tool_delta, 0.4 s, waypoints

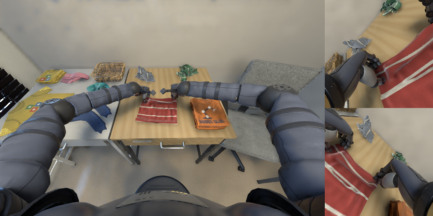R 73 541 516, -2 99 10, -14 -10 98, 0, tips 13 42 125, 22 50 126, 3 52 126, -12 47 121, -28 49 110. L -112 592 547, 1 100 3, -22 4 -97, 42, tips 15 -18 124, 21 -75 125, 4 -75 125, -13 -75 122, -27 -77 109. Base. Head 0 52. Camera 1408, 0 79 62, 100 0 0

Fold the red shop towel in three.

R500502501500500500500t508538479i496477489m502488494r500500500l500500500 L499502504498500500481t500488500i500512500m500511500r500512500l500511500 B500500500 E499500
